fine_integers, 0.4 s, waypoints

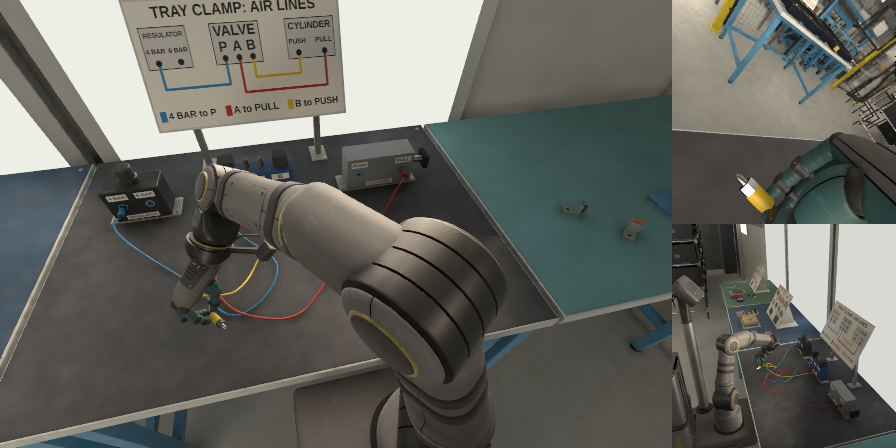R 281 299 72, 0 0 -100, -62 78 0, 3, tips 11 30 105, 18 48 106, 3 44 104. Base. Head -12 49. Camera 16 143 555, 64 -14 -75, -21 -98 0
28106,29865,7234,10372,-29637,64,280,1101,3037,10451,1828,4766,10606,286,4389,10427,0,0,0,-2085,8537

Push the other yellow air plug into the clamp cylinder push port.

31228,26769,14724,1423,-31359,102,0,1406,4767,9806,1687,3474,10101,338,3975,10232,11,3,-1,-2079,8538
